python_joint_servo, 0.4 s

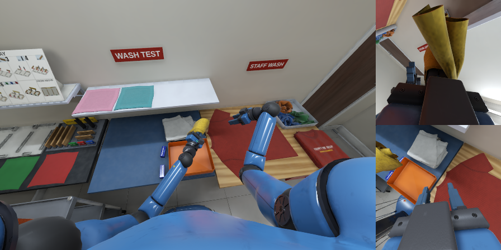R joints 29 23 102 39 -108 -55, 579 -342 1166, 44 43 -79, 70 -71 0, 46. L joints -41 1 97 -56 -12 -166, 548 -136 1155, 86 -51 2, 37 65 66, 7. Torso joints 842. Base. Head -6 52. Camera 105 -8 1761, 61 -7 -79, -11 -99 0
right.servo_j([0.508, 0.409, 1.781, 0.673, -1.888, -0.966])
right.gripper.move(0.046)
left.servo_j([-0.712, 0.022, 1.688, -0.980, -0.217, -2.897])
left.gripper.move(0.007)
torso.move(0.842)
base.move(0.000, 0.000, 0.000)
head.move(-0.106, 0.906)

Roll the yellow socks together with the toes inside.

left.servo_j([-0.723, 0.020, 1.624, -1.261, -0.234, -2.904])
left.gripper.move(0.000)
head.move(-0.105, 0.908)
